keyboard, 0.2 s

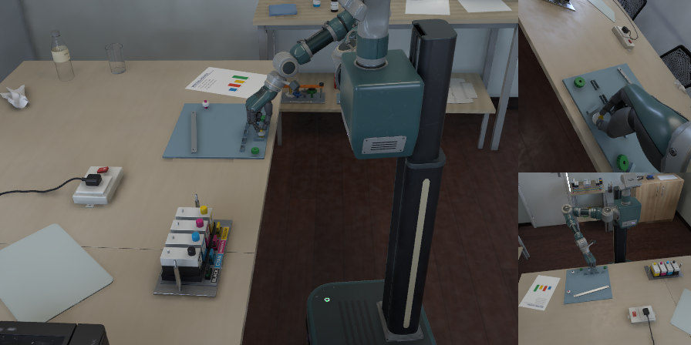R -43 973 1658, 0 100 0, -91 0 -41, 2, tips 15 34 124, 16 57 126, 7 44 74, -9 40 66, -21 39 59. Base. Camera 1768, -3 57 82, 100 5 0

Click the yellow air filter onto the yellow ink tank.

> x2 thumb 0 1 0 index 0 -1 0
